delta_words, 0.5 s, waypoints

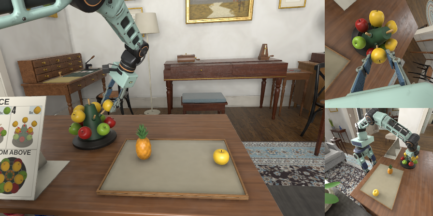R -239 255 828, -52 83 23, -64 -55 54, 50. Base. Camera 417, -2 33 94, 100 5 0

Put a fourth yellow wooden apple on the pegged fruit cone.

R left 9 down 9 near 3 close 7
